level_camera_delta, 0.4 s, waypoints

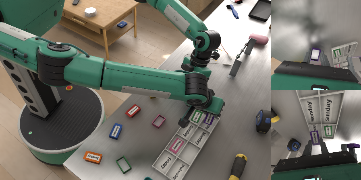R 252 670 468, 46 86 21, -77 27 57, 27. L 193 699 593, -22 94 -27, 41 -16 -90, 30. Camera 727, -1 76 65, 100 1 0

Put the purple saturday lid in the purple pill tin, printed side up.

R500516498499502500498 L500500500500500500493
